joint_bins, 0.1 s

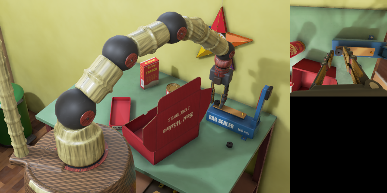R joints 33 57 22 53 1 48 161, 663 -410 112, 0 1 -100, -25 -97 -1, 36. Torso joints 456. Base. Camera -898 -463 1425, 74 19 -64, 24 -97 -1

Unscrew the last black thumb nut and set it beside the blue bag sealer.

128 128 128 128 128 128 128 37 128 128 128 128
